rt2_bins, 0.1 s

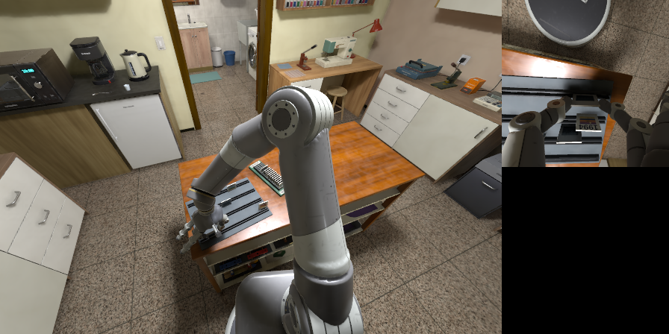R 376 296 60, -3 5 -100, -43 90 6, 45, tips 0 -35 176, 30 126 156, 0 33 178, -30 126 156. Camera 20 151 832, 68 -5 -73, -7 -100 0

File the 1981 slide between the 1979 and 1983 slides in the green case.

0 128 128 132 128 128 128 204 128 128 128 128 128 128 128 128 128 128 128 128
